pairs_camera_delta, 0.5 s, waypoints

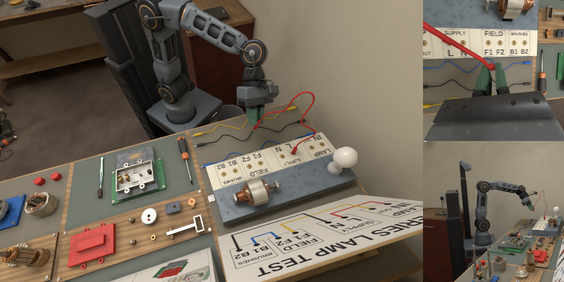R 135 -65 607, 8 94 34, -91 21 -36, 12. Base. Camera 643, -8 -57 -82

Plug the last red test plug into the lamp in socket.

position x=+163 y=+0 z=+9 rotation rx=+0.7 ry=+17.1 rz=-4.2 grip=-11 | base forward=+0 left=+0 turn_left=+0.0
